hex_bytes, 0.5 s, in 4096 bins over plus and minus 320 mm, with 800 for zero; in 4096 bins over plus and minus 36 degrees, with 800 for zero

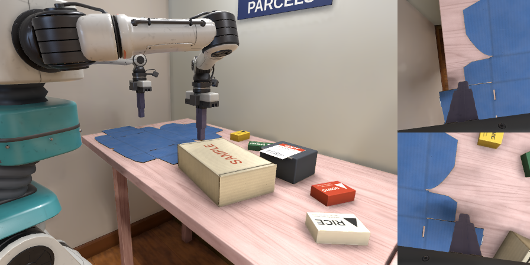R 11 262 891, 0 100 0, 69 0 -72, 0. L -280 242 1187, 0 100 -1, 70 -1 -72, 0. Base. Camera 1110, 0 27 96, 100 -1 0

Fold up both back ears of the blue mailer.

800800800800800800FF78157D886D7F2801815FD4800800800
